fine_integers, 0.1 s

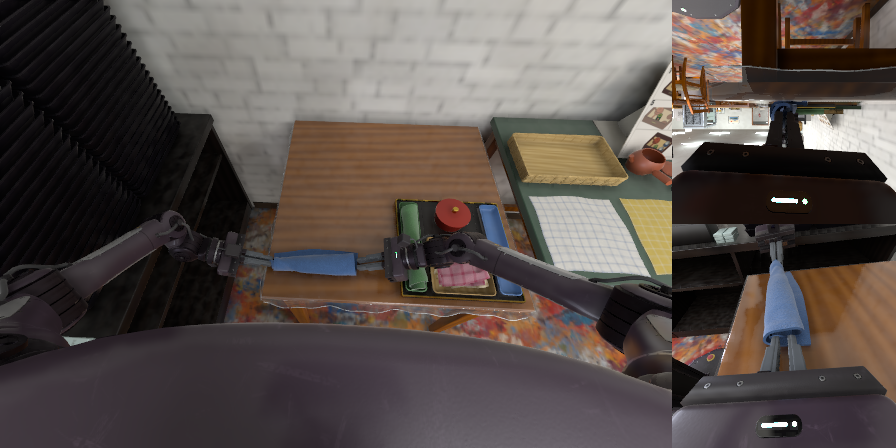R 400 -55 724, 0 88 -47, 100 0 0, 11. L 393 211 728, 0 -93 -37, 100 -4 8, 4. Base. Head 3 60. Camera 121 4 1432, 50 3 -87, 5 -100 0
39976,-5527,72428,-15608,-15595,-9345,1104,39292,21076,72832,15390,14051,-9534,396,0,0,0,511,10483

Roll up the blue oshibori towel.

40077,-5413,72368,-15615,-15598,-9347,1104,39293,21083,72786,15395,14078,-9531,423,15,-1,-4,511,10479
